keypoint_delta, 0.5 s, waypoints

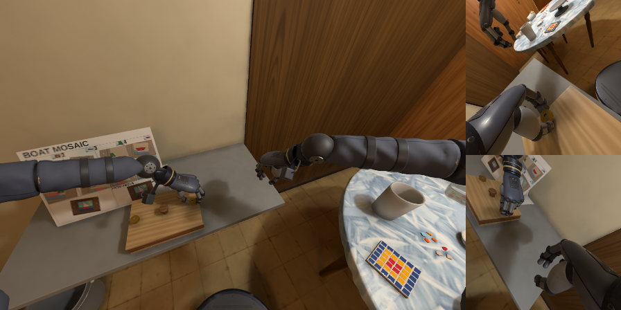R 121 440 351, 0 100 0, -72 0 70, 21, tips 15 29 124, 24 64 125, 6 64 125, -10 40 66, -22 39 60. L -158 544 325, -1 100 0, -99 -1 -14, 22, tips 16 -26 124, 23 -63 125, 6 -63 125, -10 -43 56, -22 -42 51. Base. Camera 614, 0 68 73, 100 0 0

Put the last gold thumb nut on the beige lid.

R500500501503500496497500502t500500500i500500500m500501500l500500500 L498501500527501526480500475t497488497i500505498m500506498r500501500l501501500
